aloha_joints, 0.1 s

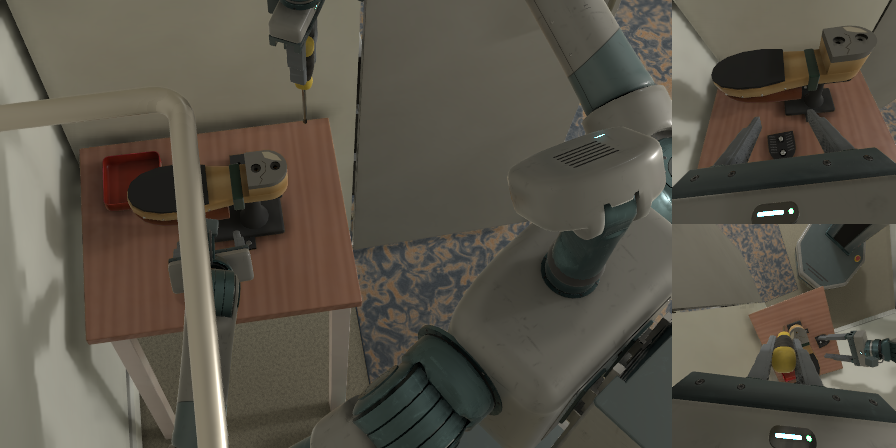R joints 107 21 -84 93 106 -101 -132, 586 -51 417, 1 -1 -100, -45 89 -1, 31. L joints 19 37 -28 128 -144 76 16, 586 177 117, 59 -36 -72, -52 -85 0, 86. Torso joints 711. Base. Camera -95 530 1586, 34 -33 -88, -68 -73 1
[0.333, 0.647, -0.490, 2.231, -2.521, 1.332, 0.283, 0.67, 1.860, 0.362, -1.466, 1.632, 1.847, -1.760, -2.304, 0.24, 0.711, 0.000, 0.000, 0.000]

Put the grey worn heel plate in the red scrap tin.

[0.620, 0.550, -0.564, 2.244, -2.372, 1.741, 0.400, 0.73, 1.861, 0.363, -1.465, 1.633, 1.848, -1.760, -2.304, 0.00, 0.711, 0.000, 0.000, 0.000]
